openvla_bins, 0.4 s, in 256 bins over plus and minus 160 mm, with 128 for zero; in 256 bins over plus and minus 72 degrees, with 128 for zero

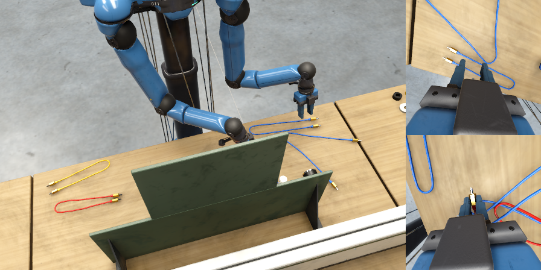R 213 69 1662, 40 45 79, 23 79 -57, 15. L 464 -99 1672, 16 74 65, -91 37 -20, 37. Base. Camera 1473, -6 -57 -82

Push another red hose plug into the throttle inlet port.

88 95 68 129 137 133 0 128 128 128 128 128 128 102 128 128 128
